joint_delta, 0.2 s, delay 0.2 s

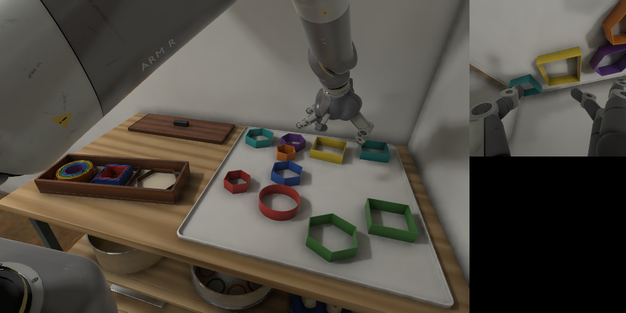R joints 46 53 26 76 -50 31 -68, 761 -406 101, 46 -26 -85, 52 85 1, 92, tips 0 -59 176, 30 121 160, 0 57 178, -30 122 159. Torso joints 749. Base. Camera 15 -272 458, 82 21 -53, 24 -97 -2

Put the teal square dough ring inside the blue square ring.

R597650655305521571147501t500500500i500504496m500500500r500503497 B500500500
